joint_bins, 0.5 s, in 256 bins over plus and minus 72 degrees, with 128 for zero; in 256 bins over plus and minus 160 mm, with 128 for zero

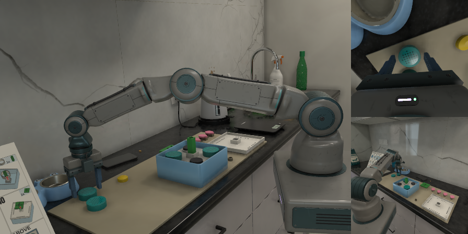R joints 0 70 20 42 -22 68 55, 770 81 36, 3 -3 -100, -64 -77 0, 75. Torso joints 554. Base. Camera 260 975 506, 21 -95 -25, -98 -20 -7

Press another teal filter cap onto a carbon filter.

128 129 128 128 128 127 128 109 128 128 128 128
